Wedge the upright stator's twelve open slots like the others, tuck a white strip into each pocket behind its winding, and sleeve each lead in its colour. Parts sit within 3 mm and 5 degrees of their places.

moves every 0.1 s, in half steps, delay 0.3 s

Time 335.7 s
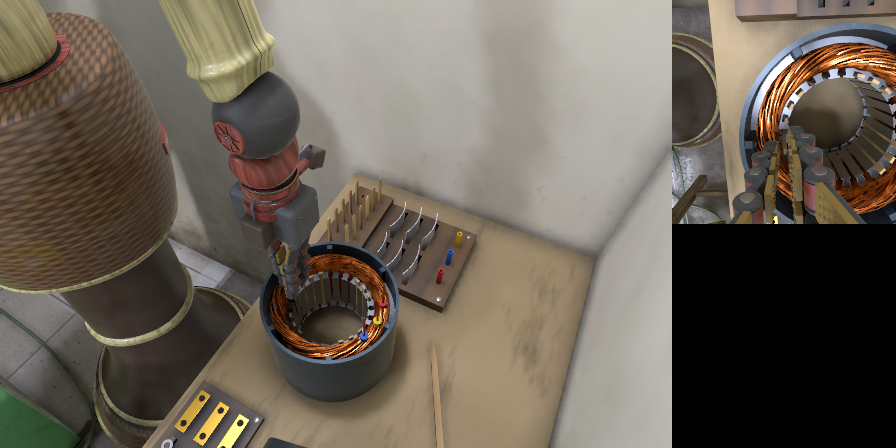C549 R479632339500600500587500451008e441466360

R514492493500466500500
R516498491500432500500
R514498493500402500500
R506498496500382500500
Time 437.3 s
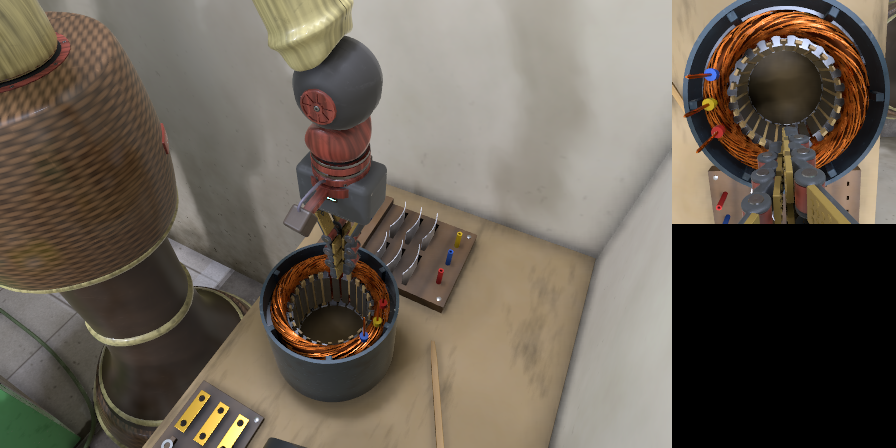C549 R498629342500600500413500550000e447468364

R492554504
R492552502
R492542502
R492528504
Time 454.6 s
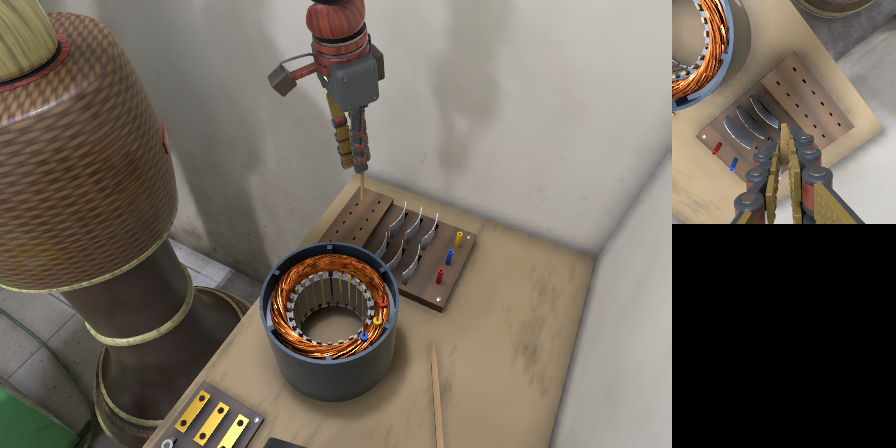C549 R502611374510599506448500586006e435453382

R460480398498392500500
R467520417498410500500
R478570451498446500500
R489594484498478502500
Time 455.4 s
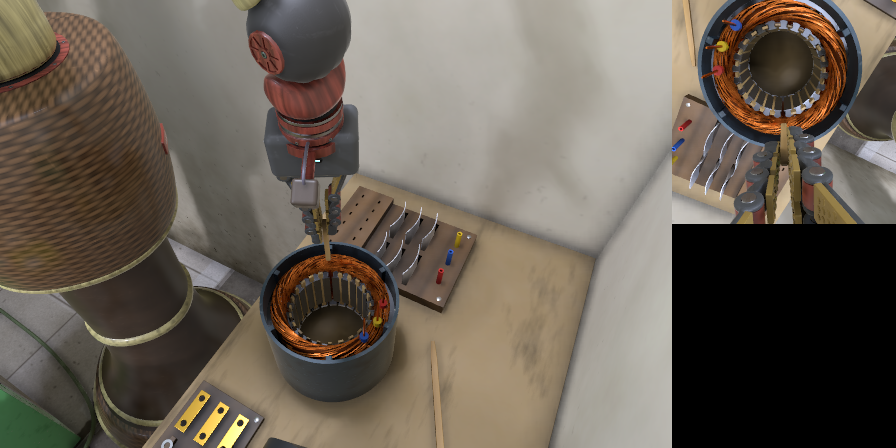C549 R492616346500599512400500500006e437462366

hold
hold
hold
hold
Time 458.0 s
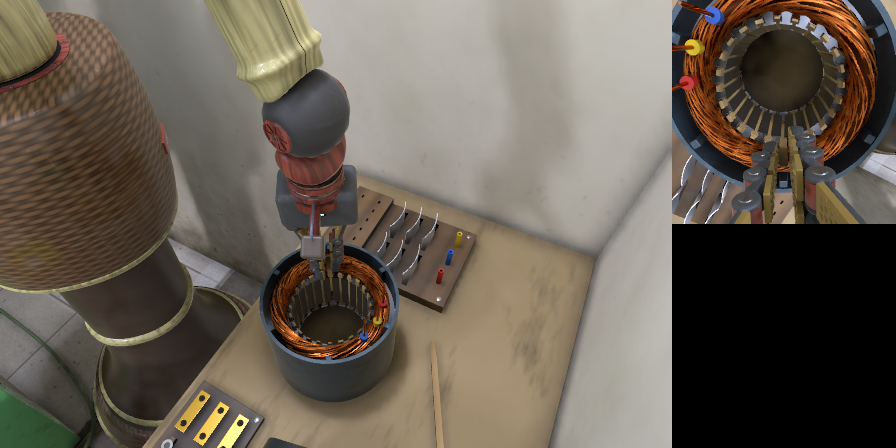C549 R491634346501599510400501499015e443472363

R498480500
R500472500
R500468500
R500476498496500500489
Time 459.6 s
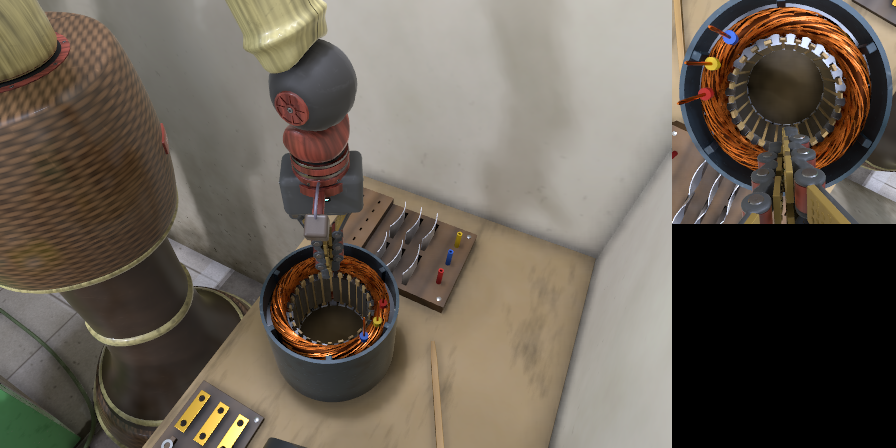C549 R493630344501600500400501500000e443469366

R492540502
R492528504
hold
R492512504
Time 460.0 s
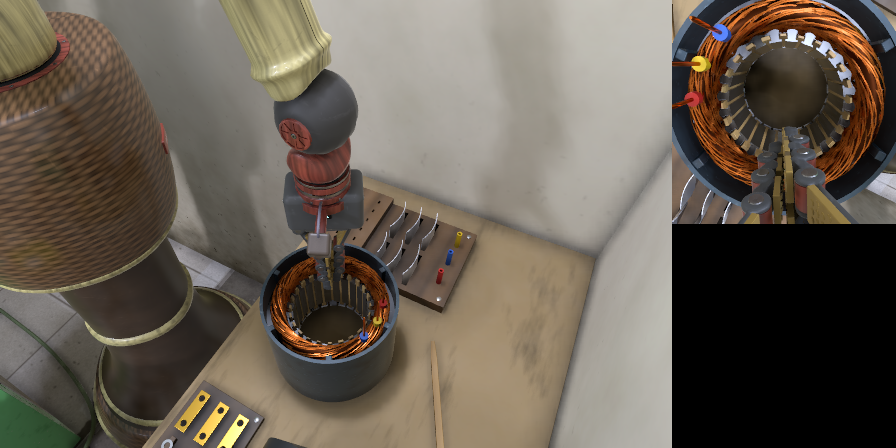C549 R493638343501600501400501500000e447475364

hold
hold
R494504502
R498492500
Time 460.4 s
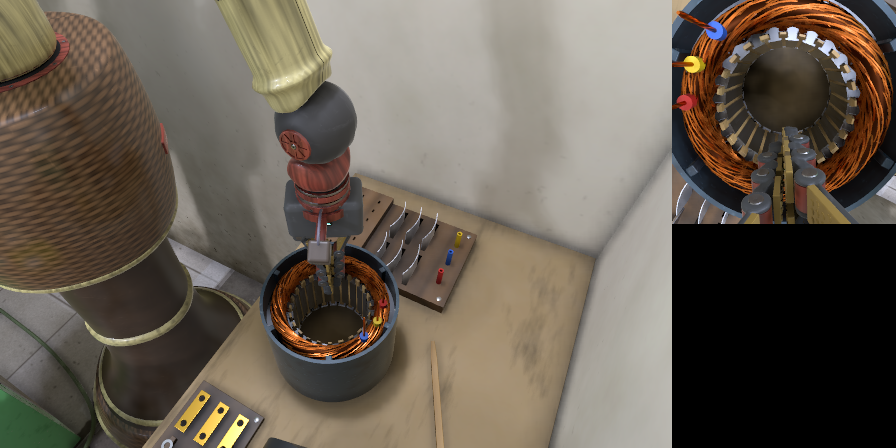C549 R493639343501600501400501500000e447476364

R498460500
R502424504498500500500
R519410521498506500500
R540428542500514500514
R564476560500522500500
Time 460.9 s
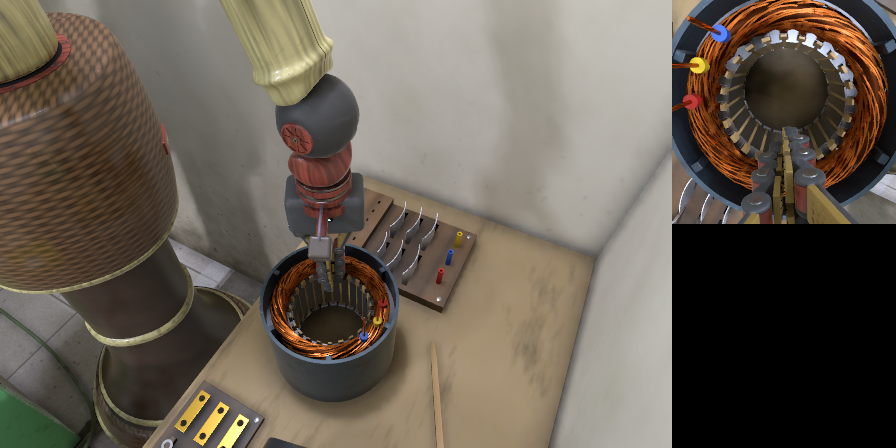C549 R494632343501600500400501500000e444470365

R577518569500526500500
R581546575500528502500
R583548573502528500500
R581546575502528498500
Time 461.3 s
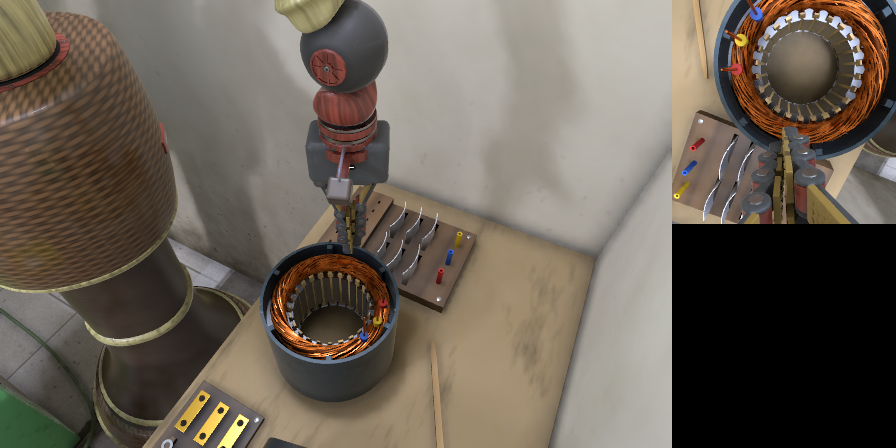C549 R505625354501600499401501513000e447468373

R577546575500528498500
R579544575500528498500
R579548575500526498500
R572554565502524498500
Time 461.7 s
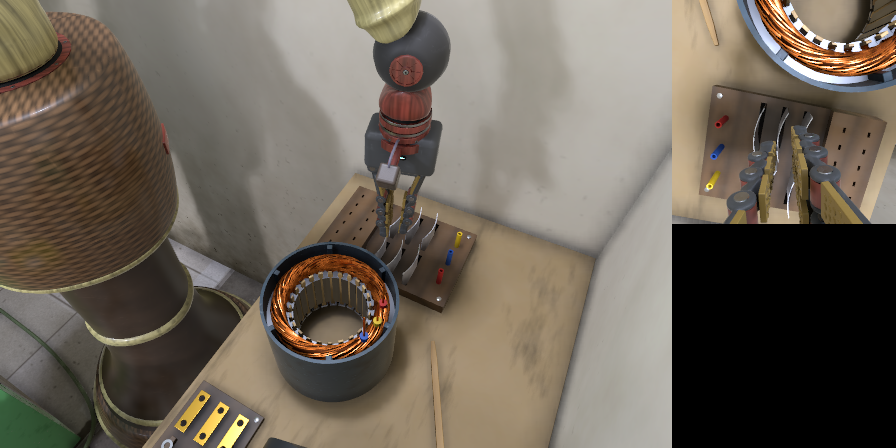C549 R524636370500600499406500534014e459480381

R558562554502520498500
R533556531
R512542512500504496500
R498520500
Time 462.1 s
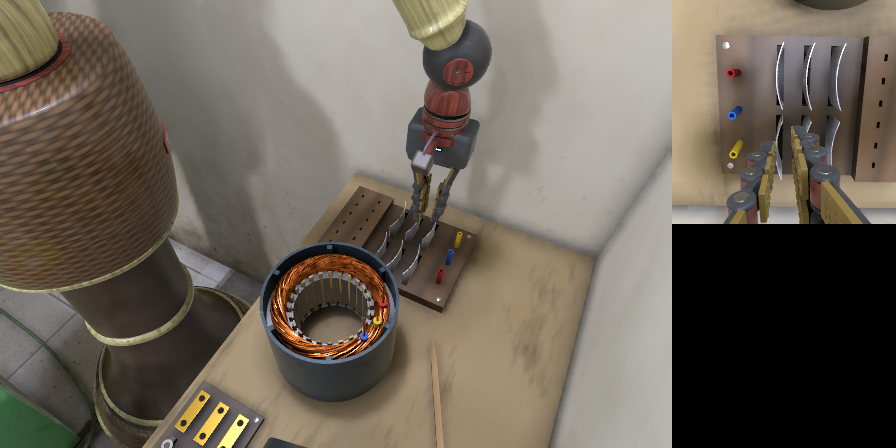C549 R538648383500600500413500549014e469494388

hold
hold
hold
hold
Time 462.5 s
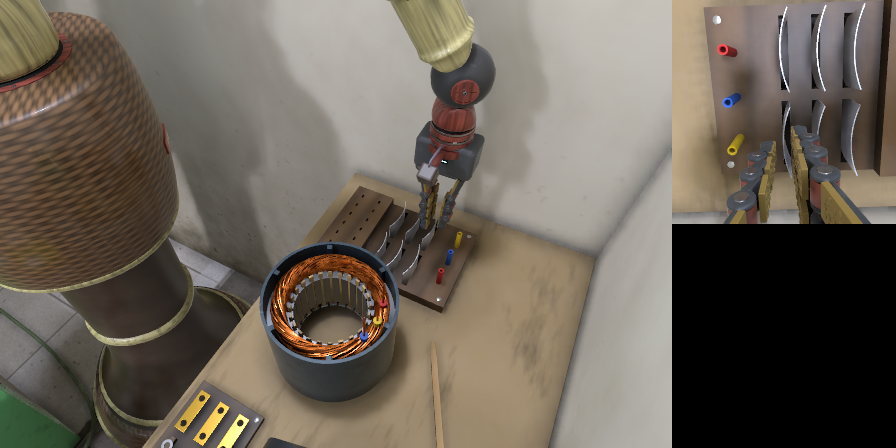C549 R539652383501600500413501549014e471499389

R496508500
R494516498500502502500
R494522498
R498518500
R498512502
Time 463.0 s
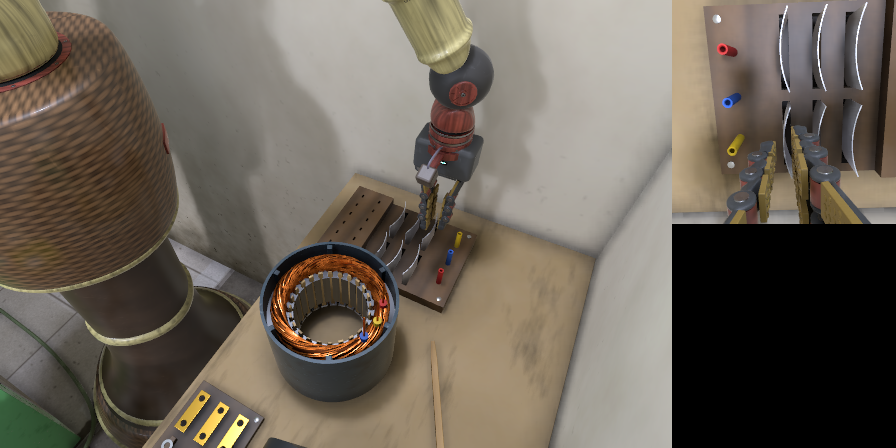C549 R538654383501600500413501549014e472500389

hold
R498496500
R496496500500500498486
hold
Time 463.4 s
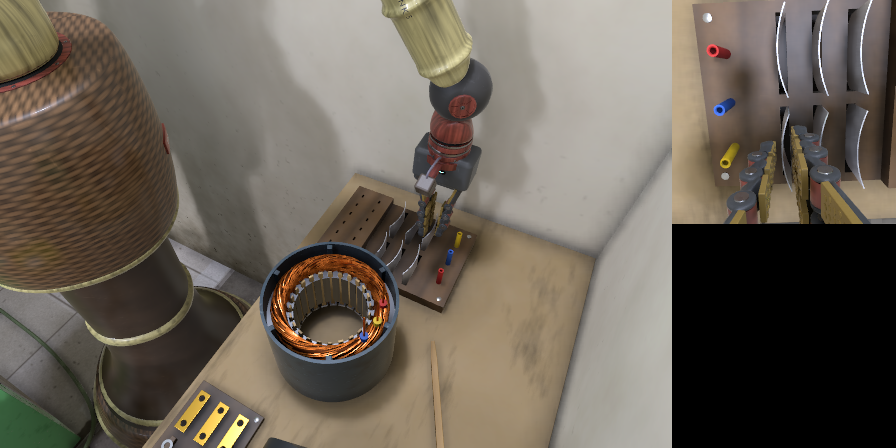C549 R538657383500600500413500550014e473503389

R496496502500500500500
R498496502
hold
hold
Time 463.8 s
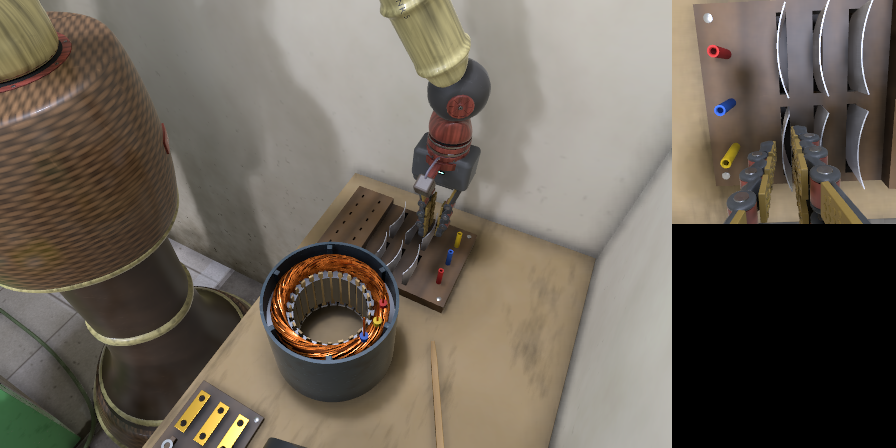C549 R538657383501600500413501550010e472502389

hold
hold
hold
hold
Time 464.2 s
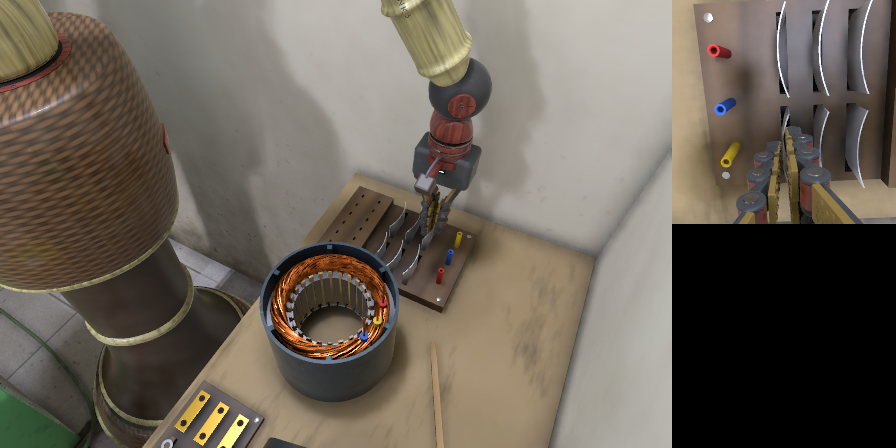C549 R538657383500600500413500550004e473503389

R496488500
R496476500
R498462500
R496454502
R496436500500502500500
R490418494500504500500
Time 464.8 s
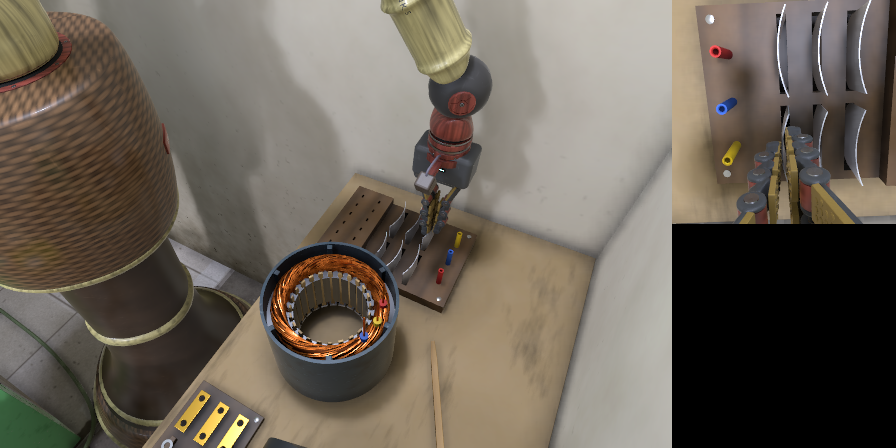C549 R538653383501600500413501550003e472499389

R481400481500512500500
R467394467500522502500
R450404446500538502500
R437424428500548502500
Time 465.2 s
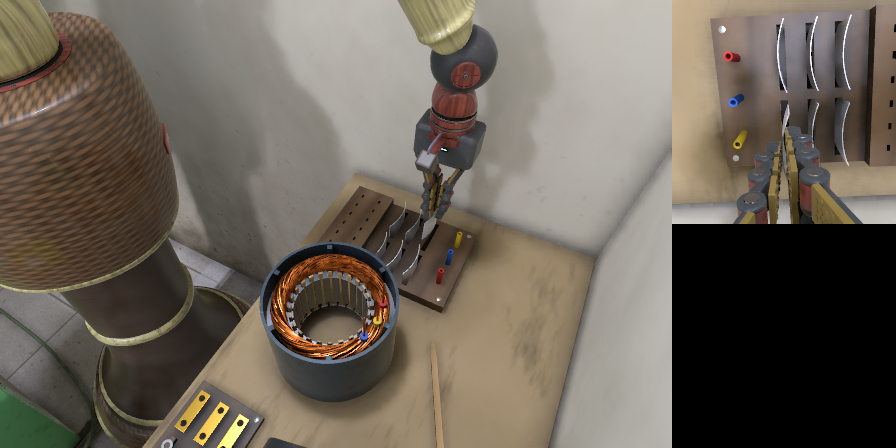C549 R538641382501600500414501552003e466487388

R423452413502556502500
R420470407500562502500
R418482405500564502500
R418482407500564502500
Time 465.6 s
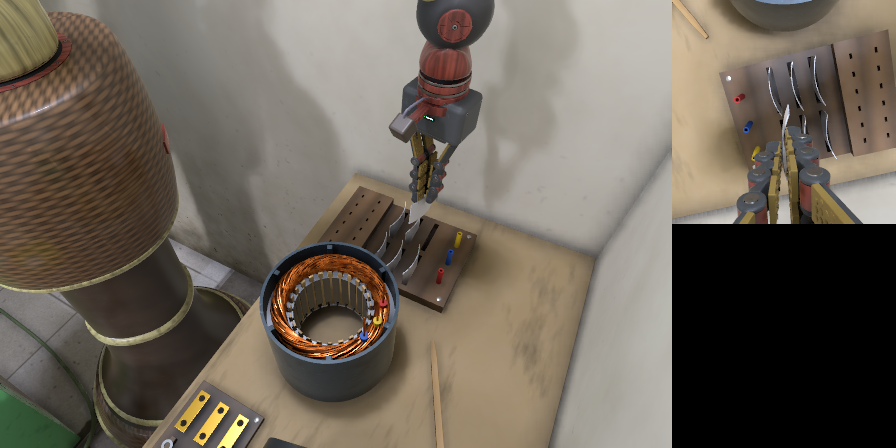C549 R526623368501600500435501576003e456472381

R416482407500564502500
R416482407498564502500
R418484405498564502500
R418484405498564500500
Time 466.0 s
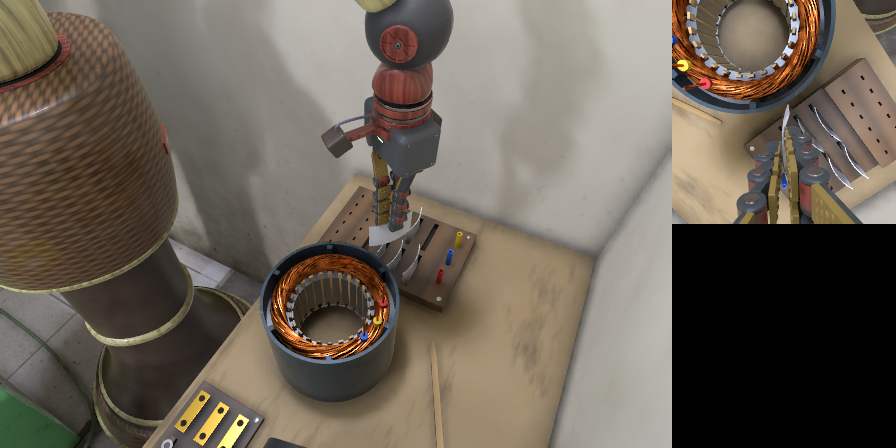C549 R512620351501600501468500595003e446466371

R418484405500564500500
R418486407500562502500
R425502415500556502500
R437520428498548502500
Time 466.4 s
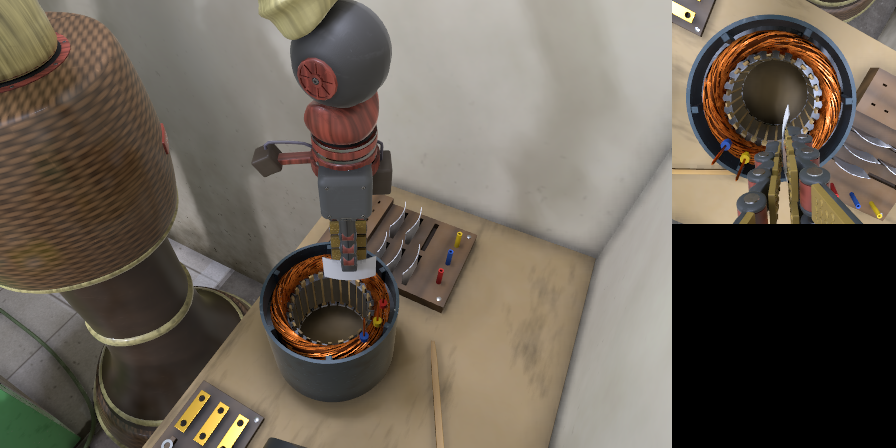C549 R496617332501600500512500599003e437462361

R460534454498532502500
R483534479
R494524500
hold
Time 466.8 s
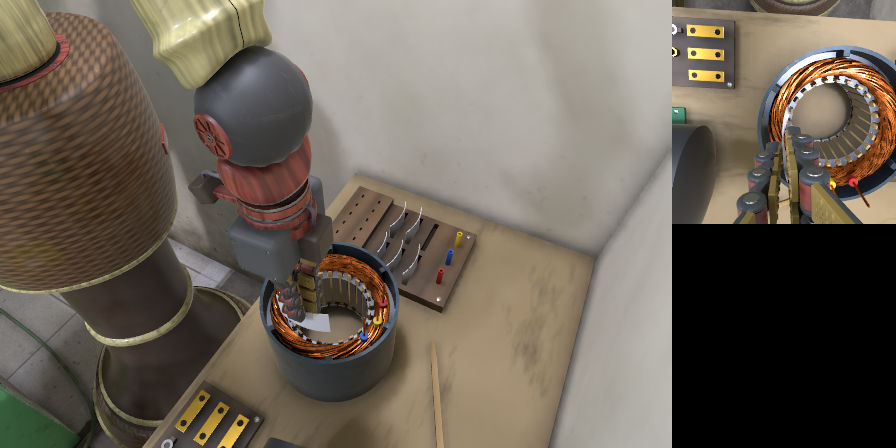C549 R482618315501600501547499588003e432464352

hold
hold
R498500500
R498506500
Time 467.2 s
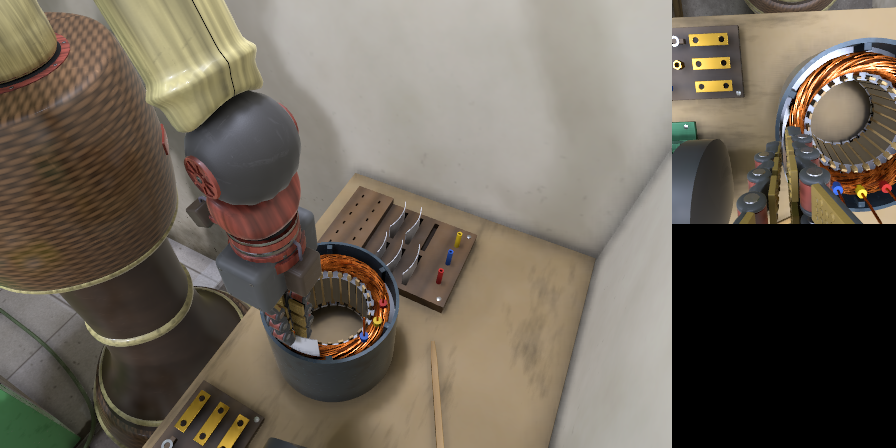C549 R481622314500600500550500587003e433466351

R498518500
R498530500500500498500
R498540500
R498536502
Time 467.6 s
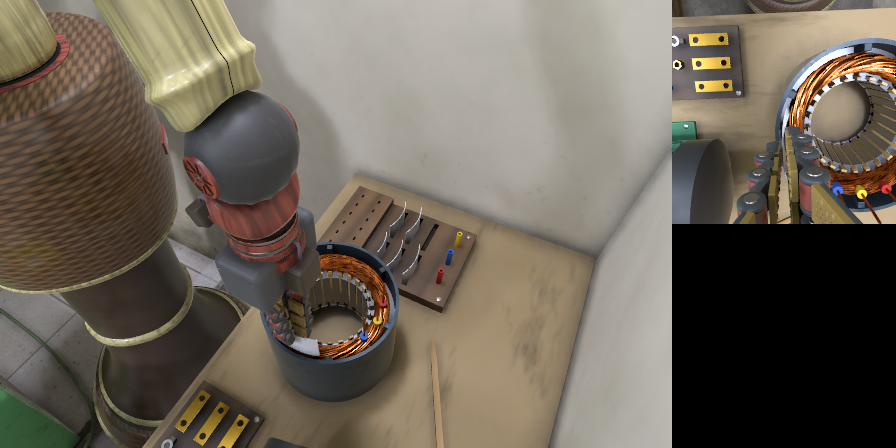C549 R481623314500600500550500587003e434467351

R496526502
R498510500498500498510
R496502502500500500506
R498500502500500500500
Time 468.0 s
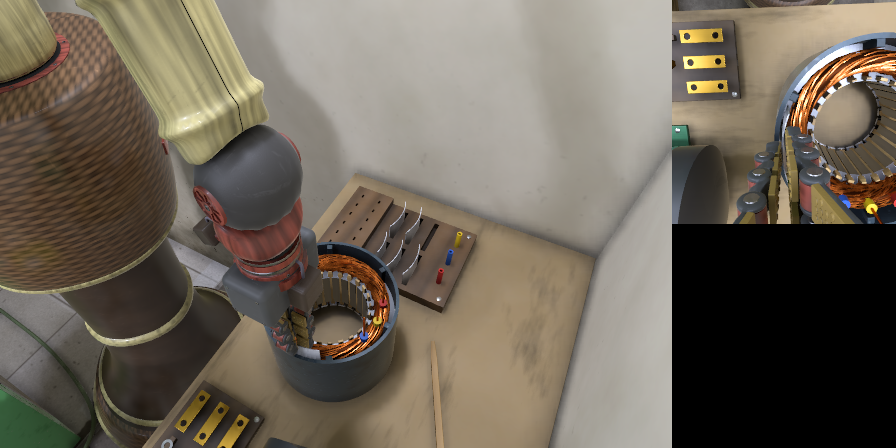C549 R481631314501600500550500587003e436472348

hold
hold
hold
hold
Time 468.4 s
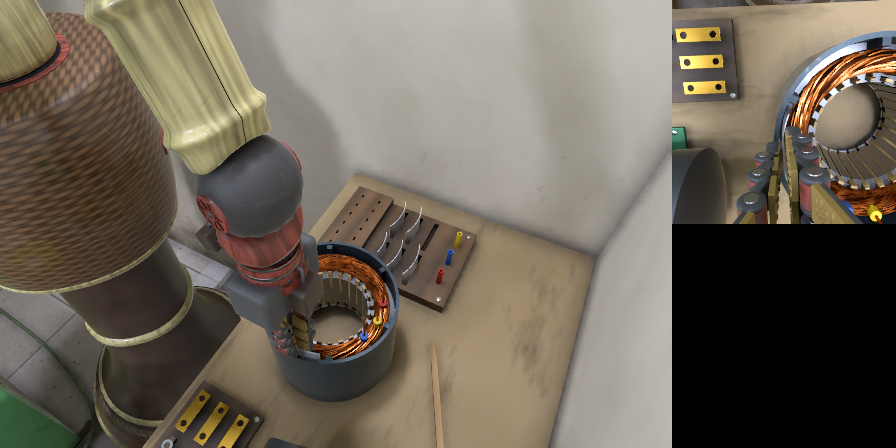C549 R481632314501600500550500587008e436472348

hold
R496486502
R496470502
R500444504500498498500
R504426512500492500500
R521422537500476500500
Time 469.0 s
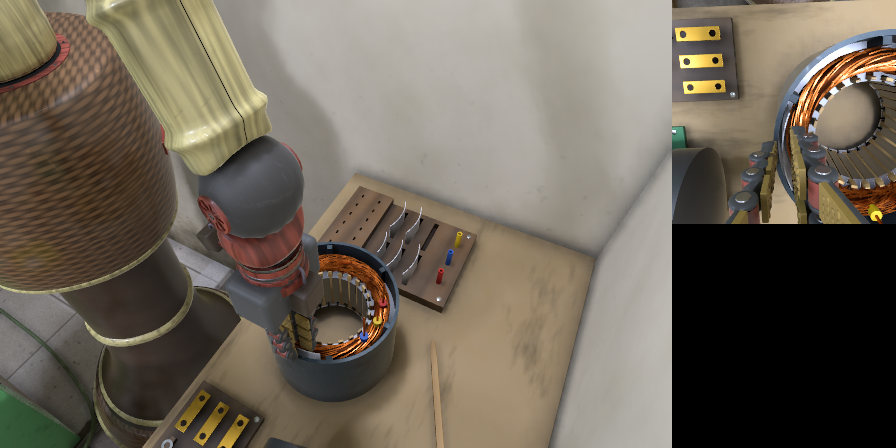C549 R481630314501600500550500587012e436471349

R540436564500460500503
R555476586500450500503
R562512592500444502503
R562540594502440502503
